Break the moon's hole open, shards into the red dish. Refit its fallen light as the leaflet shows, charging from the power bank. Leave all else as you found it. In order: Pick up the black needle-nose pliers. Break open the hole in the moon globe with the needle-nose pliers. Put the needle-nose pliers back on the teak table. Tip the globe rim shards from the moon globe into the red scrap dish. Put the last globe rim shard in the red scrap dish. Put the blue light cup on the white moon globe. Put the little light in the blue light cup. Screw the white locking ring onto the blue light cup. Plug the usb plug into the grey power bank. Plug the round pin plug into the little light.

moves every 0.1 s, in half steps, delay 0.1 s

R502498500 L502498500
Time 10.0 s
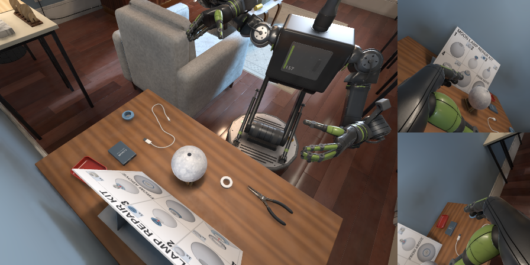C554 R507591426472534410408516535096t515488623i521606624m504606625r487607622l472604602e511594523 L585620343406516532533506594096t515512623i521394624m504394625r487393622l472396602e670677384

R502494500 L502496500
R502486500e500488500 L502488500e500488500
R504476497e500476500 L502476498e500476502
R504464497e500464498 L502464498e500464502
R502454500e500456500 L502456500e500458500
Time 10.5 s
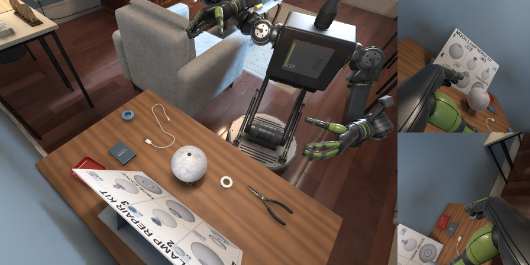C554 R507586426472534410408516535096t515488623i521606624m504606625r487607622l472604602e511589523 L585615343406516531533506594096t515512623i521394624m504394625r487393622l472396602e670672383

R502446500e505450503 L502446500e499452496
R502446500e505448503 L502446500e497452494
R502450500e502452500 L504452499e500454498
R502452500e500456500 L504454499e500456500
R504454499e500456500 L502456500e500456500
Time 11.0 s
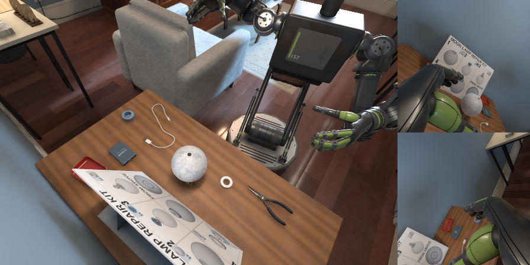C554 R507572426472534410408516535096t515488623i521606624m504606625r487607622l472604602e512576523 L585602343406516532533506594096t515512623i521394624m504394625r487393622l472396602e670659383

R504454499e500456500 L502454500e500456500
R502456500e500458498 L502456500e500458500
R502456500e500458500 L502456500e500458500
R502456500e500458500 L502458500e500460500
R504456499e500458500 L502458500e500460500
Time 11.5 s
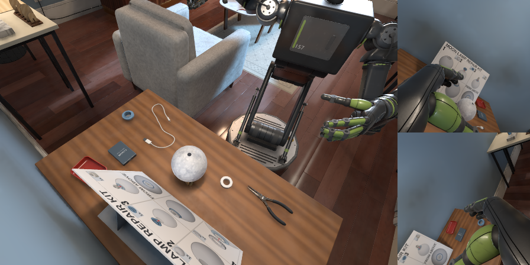C554 R507561426472534410408516535096t515488623i521606624m504606625r487607622l472604602e512564523 L585590343406516531533506594096t515512623i521394624m504394625r487393622l472396602e670647382

R504458499e500460498 L502460500e500460500
R502460500e498462498 L502460500e500462502
R502460500e498462500 L504458499e500460502
R502456500e500458500 L504456499e500458500
R504456499e500458500 L502458500e500460500
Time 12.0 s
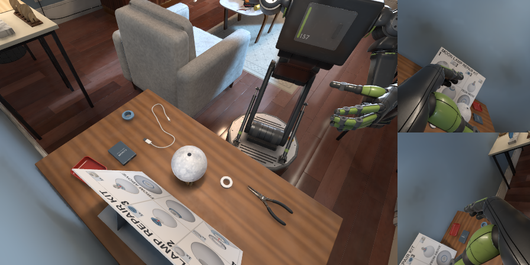C554 R507550426472534410408516535096t515488623i521606624m504606625r487607622l472604602e512553523 L585579343406516532533506594096t515512623i521394624m504394625r487393622l472396602e670636382

R504462501e498464498 L502464500e503462504
R504474501e493474497 L504474501e504470510
R502486500 L504488501e503484508
hold
L502498500
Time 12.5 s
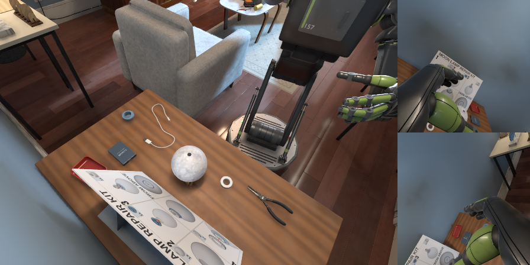C554 R507545426472534410408516535096t515488623i521606624m504606625r487607622l472604602e511548522 L585574343406516532533506594096t515512623i521394624m504394625r487393622l472396602e670630384

hold
hold
R504496501
R504498499
R505502495497498494500
R508512486494496487500e496506499
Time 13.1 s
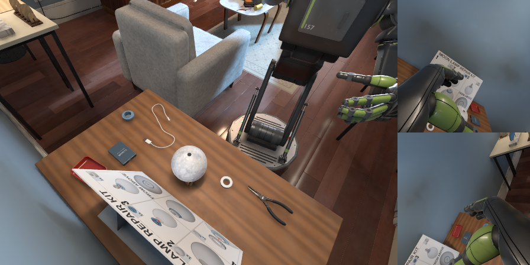C554 R507545426473534410408517535096t515488623i521606624m504606625r487607622l472604602e511548522 L585574343406516532533506594096t515512623i521394624m504394625r487393622l472396602e670630384

R510522478488492480500e496512499
R513530469485490470500e489522494
R520538462481488461500e486526490
R527546455479488451500e484528487
R534550450476488441500e483532483
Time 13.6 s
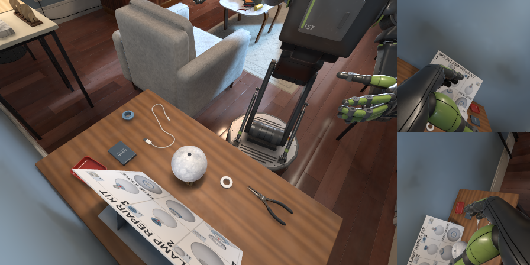C554 R511554416491526404416550521096t515488623i521606624m504606625r487607622l472604602e508553520 L585574343406516532533506594096t515512623i521394624m504394625r487393622l472396602e670630384

R543556446476488431500e480538479
R553556444474490421500e480542475
R563558443476492409500
R574554445479494400500
R580550448483496391500
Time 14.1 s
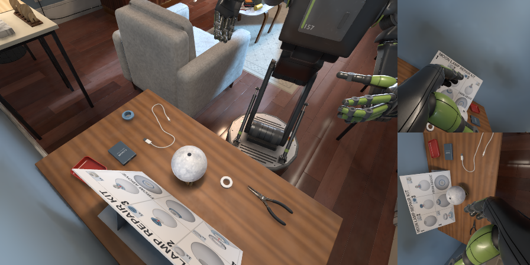C554 R526569401509501400476597499096t515488623i521606624m504606625r487607622l472604602e502565513 L585574343406516531533506594096t515512623i521394624m504394625r487393622l472396602e670630384

R589544448488498382500
R591538452495500375500e483556458
R592532458504500369500e489548457
R591524462512500366500e492548453
R592522466521500362500e493552446
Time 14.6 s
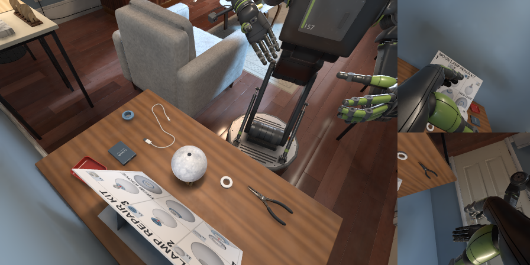C554 R549579388501492400580560497096t515488623i521606624m504606625r487607622l472604602e499580502 L585574343406516532533506594096t515512623i521394624m504394625r487393622l472396602e670630384

R586518469527498363500e495554448
R578516472534498366500e500552443
R572518471540496367500e504548440
R567518474543496371500
R559522476544496377500e510546439
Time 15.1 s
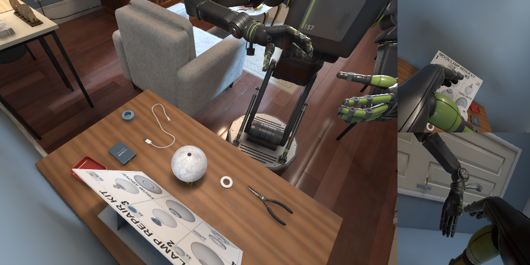C554 R570586380512522403582443497096t515488623i521606624m504606625r487607622l472604602e498592487 L585574343406516531533506594096t515512623i521394624m504394625r487393622l472396602e670630384

R551528477545496385500e513546443
R545536480546496391500e515538443
R538540483544498399500e515532447
R534546486543502407500e516528449
R529550489540504416500e518524450
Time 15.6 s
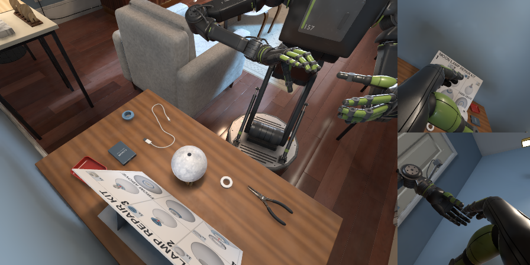C554 R582597375544534417499408462096t515488623i521606624m504606625r487607622l472604602e502602472 L585574343406516532533506594096t515512623i521394624m504394625r487393622l472396602e670630384

R525552494538504425500e517520455
R522554498534506435500e517518458
R518550501529508446500e516514463
R515546504524508453500e515512467
R511542504522508462500e513510471
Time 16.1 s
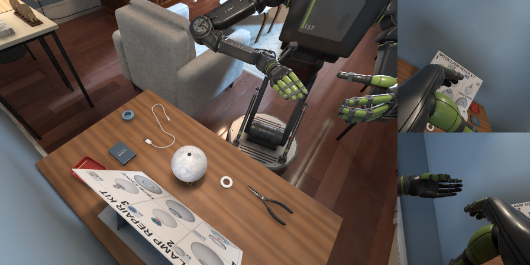C554 R588611374559527424449439439096t515488623i521606624m504606625r487607622l472604602e507607462 L585574343406516531533506594096t515512623i521394624m504394625r487393622l472396602e670630384

R509534507519508470500e512508476
R507526507514506477500e509504482
R505520505509504484500e508502486
R503512504505504491500e505502491
hold
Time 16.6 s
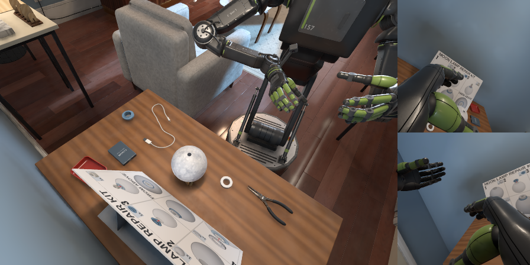C554 R589618375560524423435459436096t515488623i521606624m504606625r487607622l472604602e509609457 L585574343406516532533506594096t515512623i521394624m504394625r487393622l472396602e670630384

hold
R502498502500500500500
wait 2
Li499500500m500510500r500504501
Li497500500m500534493r500524499l501512505
Li495500500m501555471r501557481l504543504
Li495500500m502548457r502559455l507562480
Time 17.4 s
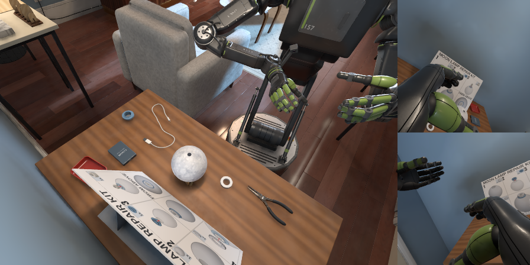C554 R589618375559524423435459437096t515488623i521606624m504606625r487607622l472604602e509609457 L585574343406516532533506594090t515512623i519394624m504419622r487410622l473404606e670630384

Lm502526462r503537450l505549456
Lm501507480r501511468l503521457
Lm500502493r501501489l500501476
Lm500500495r500500497l501500495
Lr500500498l501500498
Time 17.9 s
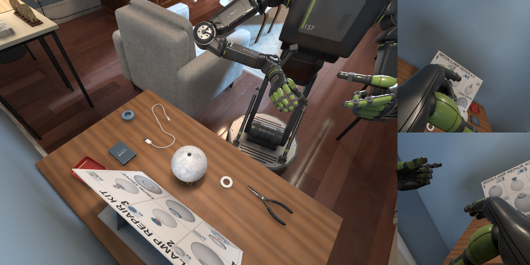C554 R589618375559524423435459437096t515488623i521606624m504606625r487607622l472604602e509609457 L585574343406516532533506594072t515512623i515395624m506457578r490461570l478461561e670630384

Rt500496499i500505498m500502499r500501500 Lr500500498l500500498
Rt500488495i500514493m500509495r500506497l500502499 Lr500500498l500499498
Rt499482489i500520487m500517489r500512493l499509494
Rt499481486i500518486m500518487r500519486l499513490 Lr500499499
Rt500487489i500512490m500511491r500514489l498517484 Lr500499499
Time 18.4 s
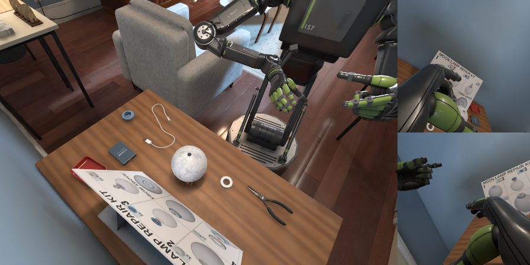C554 R589618375559524423435459437096t514473616i521621616m504619618r487616617l471609599e509609457 L585574343406516532533506594072t515512623i515395624m506456574r490461567l479461560e670630384

Rt499494494i500506494m500508493
Rt498498497i500502497m500505496r500506495
Rl499503496
Rt502499499l499502497 L502498502t500496501i500508501
L513504502499500496500t500488501i500517498
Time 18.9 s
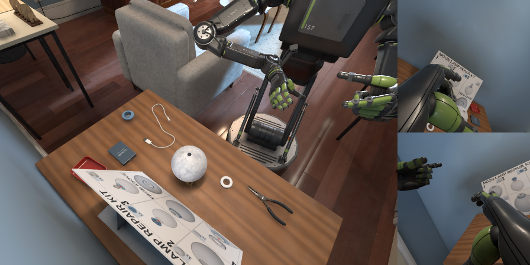C554 R589618375559524423435459437096t513464607i521629607m504630608r487630605l470623586e509609457 L585574343406516532533506594071t515512623i515395624m506456574r490460567l479461560e670630384

R503496504502498500500 L525514504497500492500t500488501i500516496
L547528504493502485500t500489499i500515486
R502496502500500500500 L567540503490504477500t500490493i501512485
L582548502489504471500t500488486i501511489
L586552504489502469500t501489484i501503496
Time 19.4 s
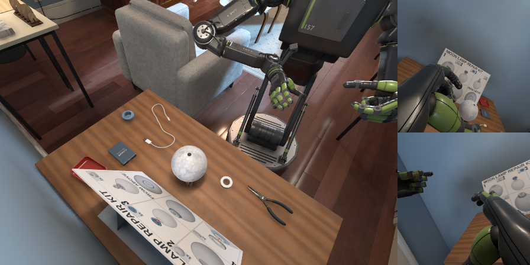C554 R590618375560524424435459436096t515464607i521630607m504630608r487631605l470623586e509608457 L597582343410530531535507593039t516493621i516422610m506456574r490460566l479461560e684630384

L586554504489502469500t501488488i501504499
L584554504489504469500t499498500i500504499r500500499
L586554504489504469500t499493502i501512497m500500497r500500497l500500498
L584554504489504469500t500497499i500501500m500501500r500500499l500500499
L582554504489504469500t501489494i501506498m500500499r500500499l500500499
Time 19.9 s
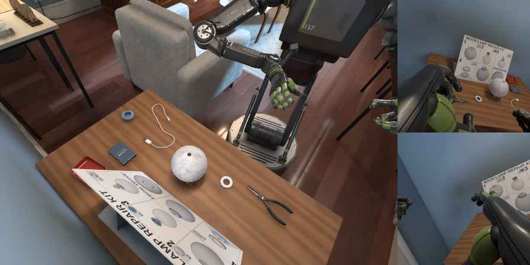C554 R590618375560524424435459436096t515464607i521630607m504630608r487631605l470623586e509608457 L621598343423557529539506592021t515481610i517432606m506456573r490460565l479461559e706628390

L582556502489504469500t502484492i502510496m500500497r500500497l500500498
L582556504489504469500t500502499i499496501m500500501r500500501l500500501e557490537
L584556504488504468500m500500502e551490540
L582554504486504468500r500500502
L582556504487504470500r500500501
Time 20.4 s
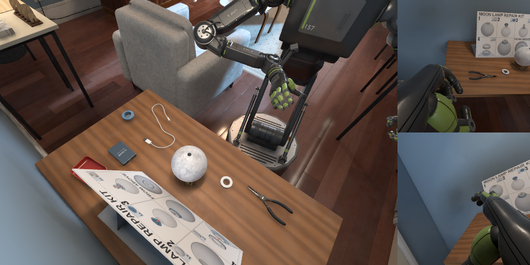C554 R590618375560524424435459436096t515464607i521630607m504630608r487631605l470623586e509608457 L644615343444579523543504590019t516477606i517429607m506457574r490460565l478461559e722625401

L580556505489504469500
L580556505489502469500
L578554503489502469500
L572550504489502471500
L555538503492502477500
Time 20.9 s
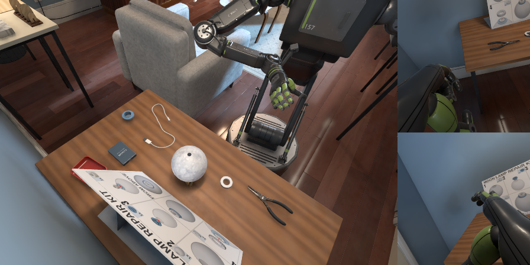C554 R590618375560525424435459436096t515464607i521630607m504630608r487631605l470623586e509608457 L667631343468594515546502589022t516479606i517428607m506456574r490460566l478461559e731622414

L533524502495502485500
L514510502
L505502503
hold
L498498502
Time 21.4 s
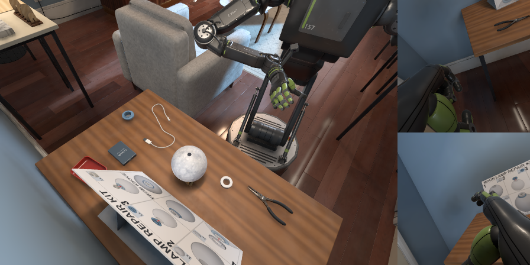C554 R590618375560525424435459436096t515464607i521630607m504630608r487631605l470623586e509608457 L674636344477597512547500588022t516479606i517428607m506456574r490460566l478461559e733622417

hold
hold
R498498502
R497498505 L496496503
hold
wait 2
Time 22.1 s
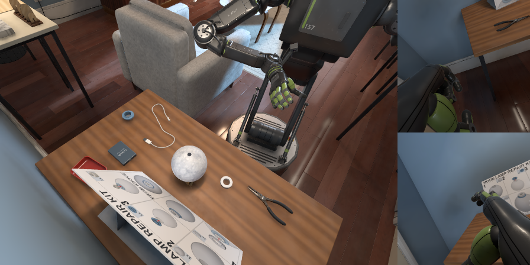C554 R590618376560525424435459436096t515464607i521630607m504630608r487631605l470623586e509608458 L674636344477597512547500588022t516479606i517428607m506456574r490460566l478461559e733622416

B501499499
B507494497
B515486493
B522479490
L489498498 B529472486
R493500497 B536466483
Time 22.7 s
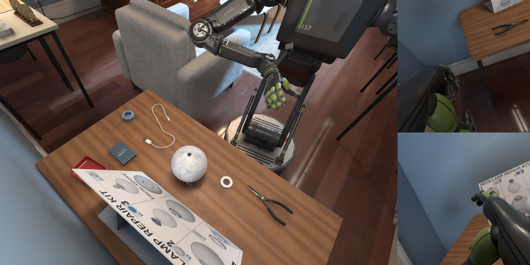C554 R579617373558525422433459437096t515464607i521630607m504630608r487631605l470623586e497608457 L662636339477596513549500587022t516479606i517428607m506456574r490460566l478461559e720622408

B541461481
B545457479
B547455477
B548454476
B548454477
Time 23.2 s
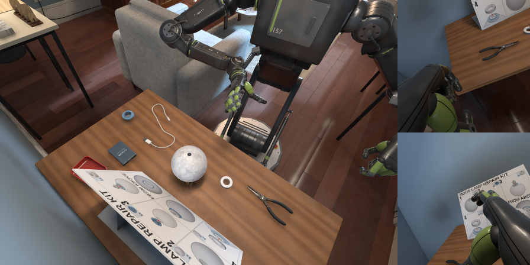C554 R541617365552524418429459443096t515464607i521630607m504630608r487631605l470623586e466608455 L621636325478597515556500583022t516479606i517428607m506456574r490460566l478461559e684622389

B547455478
B544458479
B540462481
B534467484
B528473487
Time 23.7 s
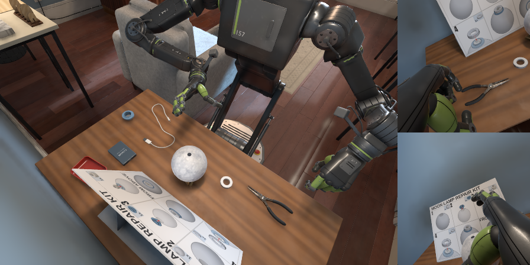C554 R502618361545524414424460448096t515464607i521630607m504630608r487631605l470623586e436608456 L579636314480597516562500578022t516479606i517428607m506456574r490460566l478461559e648622375

B521480490
B513488493
hold
hold
hold
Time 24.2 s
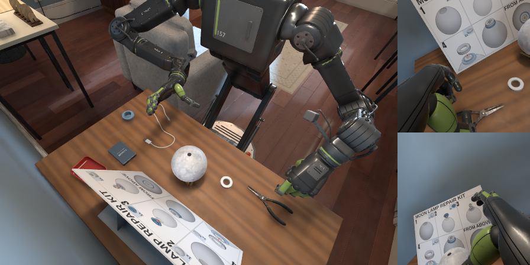C554 R489618360543524413423459451096t515464607i521630607m504630608r487631605l470623586e428608457 L565636312480597517564500577022t516479606i517428607m506456574r490460566l478461559e639622371

hold
hold
hold
hold
hold
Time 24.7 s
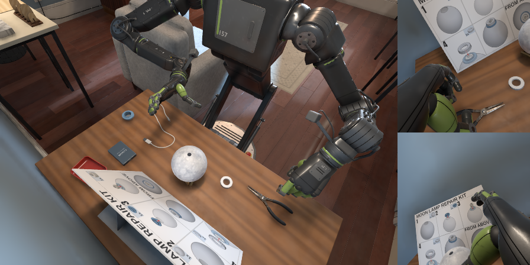C554 R490618360543524413423459451096t515464607i521630607m504630608r487631605l470623586e428608457 L566636312480597517564500577022t516479606i517428607m506456574r490460566l478461559e639622371

hold
R498510502 L498508500
R494528501 L494520501
R489554498e516532522 L490542500
R487574496 L489558496
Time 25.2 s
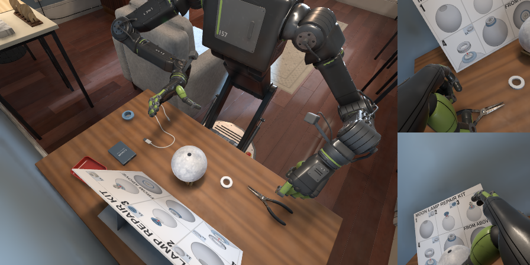C554 R489622360543524413423459451096t515464607i521630607m504630608r487631605l470623586e429612459 L565640312480596517564500577022t516479606i517428607m506456574r490460566l478461559e638624372

R486584498 L487566494
R487580498498500500500 L487566494
R489560498e523534516 L489550498
R494538499e527538528 L494528499
R496516503e518524521 L498510500
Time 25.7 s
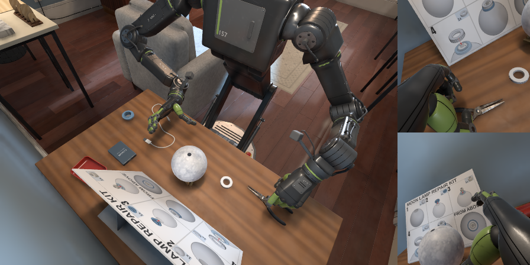C554 R486641358543524413423459451096t515464607i521630607m504630608r487631605l470623586e436621464 L562656310480596517564500576022t516479606i517428607m506456574r490460566l478461559e635628376

hold
R498498502
hold
R500500500 L500500502
R507502491 L500510502
R515504479 L502524502
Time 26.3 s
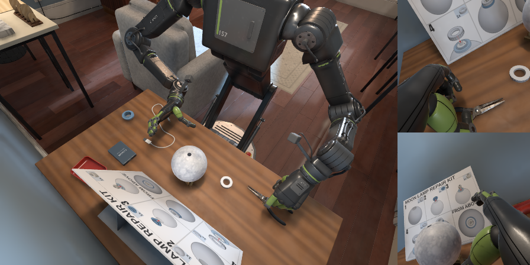C554 R487643358543524413423459451096t515464607i521630607m504630608r487631605l470623586e437623465 L562657310480597517564500577022t516479606i517428607m506456574r490460566l478461559e634629376

R521508466 L506538501
R527510459 L508546501
R529512454 L508550501
R529512454e526518453 L506546501
R527510457e526514453 L504536501
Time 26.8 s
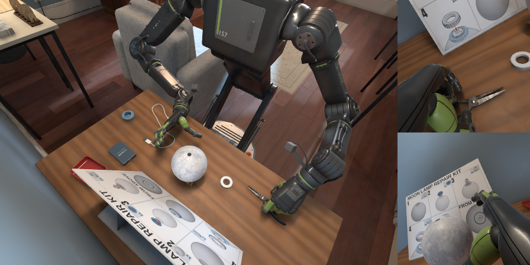C554 R494646346543524413423459451096t515464607i521630607m504630608r487631605l470623586e444628454 L564670310480596517565500576022t516479606i517428607m506456574r490460566l478461559e633631380

R527510457e529514454 L500526502
R527510457 L498518502
R526510461e537518469 L498514502
R519508470e533518482 L500510502
R512506478e527516489 Lt500500501
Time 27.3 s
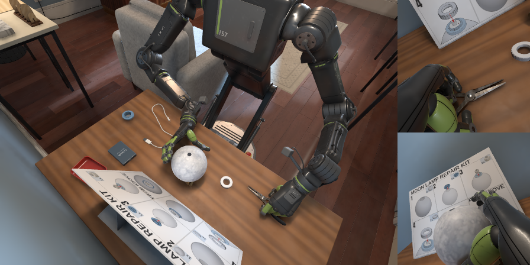C554 R501649335543524413423459451096t515464607i521630607m504630608r487631605l470623586e452632445 L564674310480597517564500576022t517479605i517428607m506456574r490460566l478461559e632632381

R507504483 Li500500501
R506504487
hold
R500500498 L499510504500502500500t499500502
hold
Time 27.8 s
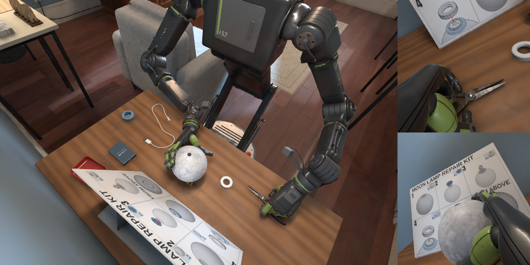C554 R502650332543524413423459451096t515464607i521630607m504630608r487631605l470623586e455634443 L564674310480597516565501576021t517479606i517428607m506456574r490460566l478461559e632632381

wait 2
Li500499501
R498498498 Lt498500502
hold
R498500498 Li499499501
hold
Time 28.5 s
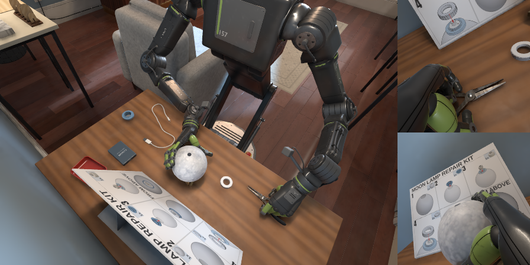C554 R502650332543524413423459451096t515464607i521630607m504630608r487631605l470623586e455634443 L564674310480597517565500576021t517479606i517428608m506456574r490460566l478461559e632632381

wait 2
Rt487508507i502495505m500496506r498496505l496495506
Rt488518512l499491509 Lt498500502
Rt488523512i501495505m500496506r499496505
Rt492519508i500495505m500495506r500496505l502494505
Rt492519505i500495504m500495505r501495505l502496503
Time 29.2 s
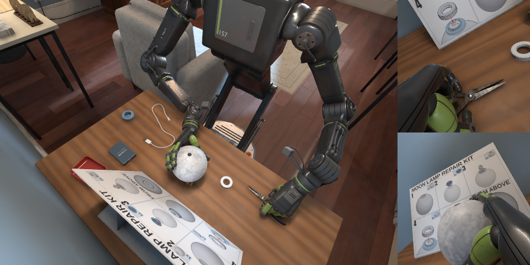C554 R502650332543524413423459451096t502482618i523625612m504626615r486627610l469614595e455634443 L564674310480597517565500576021t517478606i517428608m506456574r490460566l478461559e632632381

Rt492522503i499495504m500495505r501493505l502496503 Lt498501502
Rt493525502i498495504m500495505r501491506l502496503 Li500498500
Rt498524504i498495504m499495505r501490506
Rt500520504i498493505m499493505
Rm499492504
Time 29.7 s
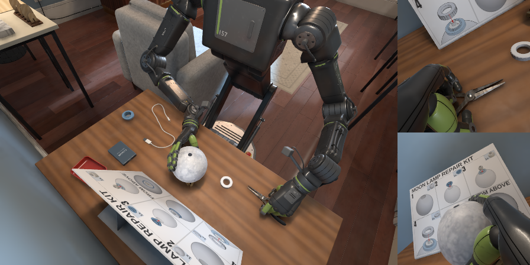C554 R502650332543524413423459451096t495492620i524626613m504624621r486622615l470611598e455634443 L564674310480597517565500576022t516478606i517426608m506456574r490460566l478461559e632632381

L500512502500500500500
Li499500500
Lt500496501i500505500
Lt500496500
Rr501494503 Li500505500
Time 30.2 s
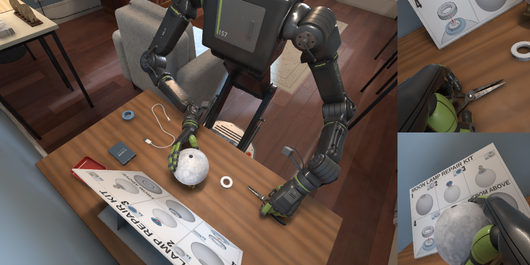C554 R502650332543524413423459451096t495494621i523624615m504623622r486620617l471609599e455634443 L564674310480597517565500576020t517478606i517429608m506456574r490460566l478461559e633632381

L498510502i501505500
hold
Li500499500
Lt499498500i500503499
Lt500491498i501509496m500500497r500500498l501500498
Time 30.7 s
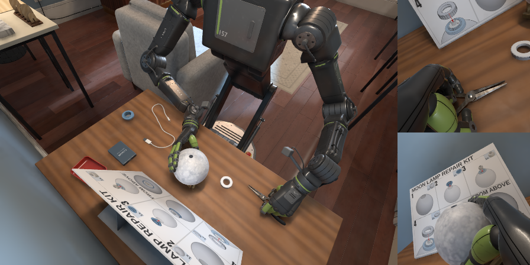C554 R502650332543524413423459451096t495494621i523624615m504623622r486620617l471609599e455634443 L564674310480597517565500576016t517476605i518433607m506456574r490460566l478461559e633632381

Lt501484495i503517492r500500497
Lt501483495i503516492m500500497r500500497l501500497
Lt502483494i503515493m500500497r500500497
Lm500500497r500500497l501500497
Lm500500497r500500497
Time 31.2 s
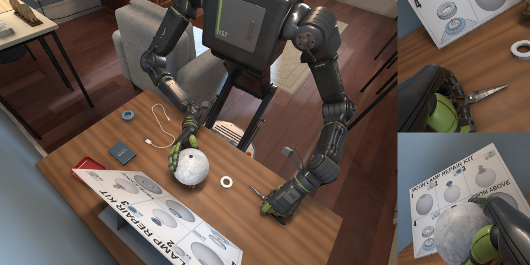C554 R502650332543524413423459451096t495494621i523624615m504623622r486620617l471609599e455634443 L564674310480597516565501576007t518470604i519439606m506456569r490460562l479461556e633632381

Li502515492m500500497r500500497l500500498
Lt500485494m500500497r500500497l500500498
hold
Lm500500497r500499498l500499498
hold
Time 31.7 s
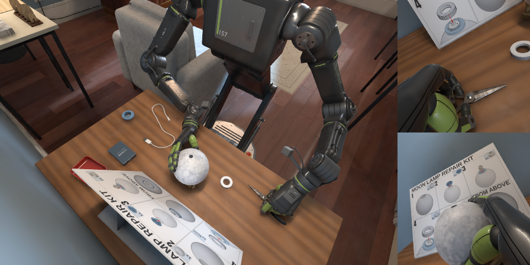C554 R502650332543524413423459451096t496494621i523624615m504623622r486620617l471609599e455634443 L564674310480597516565501576006t519469605i518438606m506456565r491460558l479461553e633632381

hold
Lm500499499r499499499l500499499
hold
hold
Lr500499499l500499500
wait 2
L500496500
L498482500
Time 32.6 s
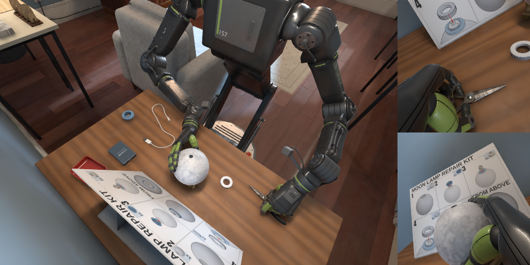C554 R502650332543524413423459451096t496494621i523624615m504623622r486620617l471609599e455634443 L564674310480597516565500576006t519468605i518438607m506455563r490458556l478458551e633632381

L496462499
L495450497
Re517518517 L498464498t500482490i504519490r500499499
Re536534534
R500500502e548540541
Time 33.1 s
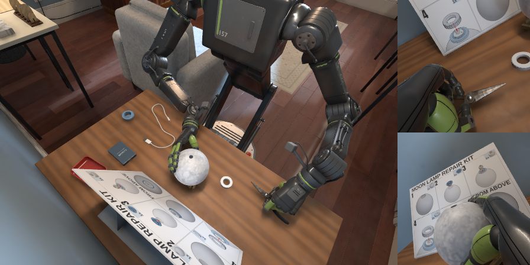C554 R502650332543524413423459451096t496494621i523624615m504623622r486620617l471609599e458637446 L564667310480597517565500576006t518469607i518439607m506455563r490457556l478458551e634630379

Re551538538
Re557536535
Re561532534
Re566530531
Re569526527
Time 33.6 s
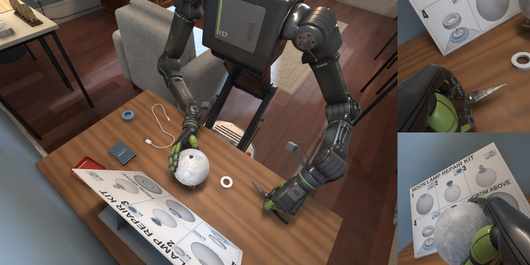C554 R502650332543524413423459451096t496494621i523624615m504623622r486620617l471609599e473646456 L564667310480597517565500576006t518469607i518439608m506455563r490457556l478458551e634630379

Re573522524
Re574518520
Re576514515 L498492500
R498494502e563508510 L490460490
R498488502e541504505 L480422477
